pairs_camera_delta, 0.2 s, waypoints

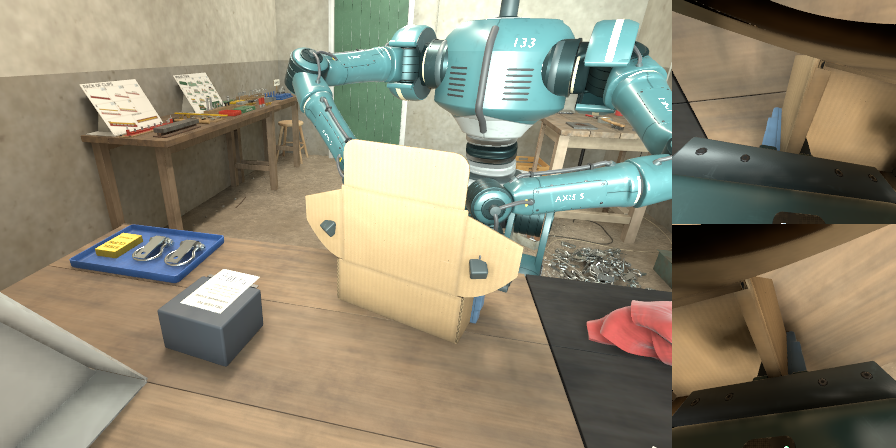R 48 106 813, -1 92 38, -83 -23 51, 9. L 235 157 698, -1 92 39, -83 -22 51, 9. Base. Camera 442, 1 -91 -40

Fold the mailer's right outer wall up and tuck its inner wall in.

R: position x=+0 y=+8 z=+6 rotation rx=-0.1 ry=+0.2 rz=-0.5 grip=+17 | L: position x=-1 y=+2 z=+1 rotation rx=+0.0 ry=+0.5 rz=+0.2 grip=+17 | base forward=+0 left=+0 turn_left=+0.0
